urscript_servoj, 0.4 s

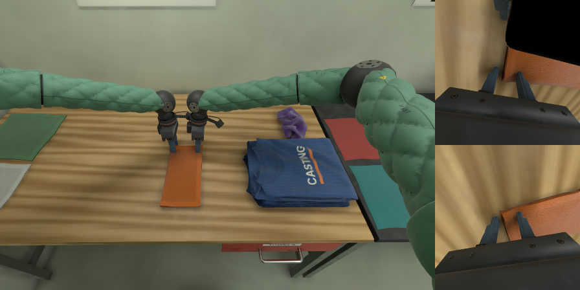R joints 82 17 -108 88 92 -69 -20, 737 82 817, -15 7 -99, -99 -1 15, 38. L joints 88 40 -116 98 94 -64 -34, 735 182 817, -15 -7 -99, -99 0 15, 38. Torso joints 742. Base. Head 0 48. Camera 143 2 1498, 66 0 -75, 0 -100 0
servoj([1.4294, 0.3044, -1.8778, 1.5405, 1.6047, -1.1975, -0.3564]) # right
rq_move(166) # right
servoj([1.5333, 0.6937, -2.0251, 1.7173, 1.6376, -1.1219, -0.5870]) # left
rq_move(168) # left
set_torso([0.742])
set_base([0.000, 0.000, 0.0000])
set_head([-0.0017, 0.8388])

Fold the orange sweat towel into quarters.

servoj([1.4149, 0.3000, -1.8673, 1.5168, 1.6527, -1.2248, -0.3870]) # right
rq_move(200) # right
servoj([1.5292, 0.6816, -2.0298, 1.6917, 1.6961, -1.1471, -0.6197]) # left
rq_move(200) # left
set_base([0.000, 0.000, -0.0001])
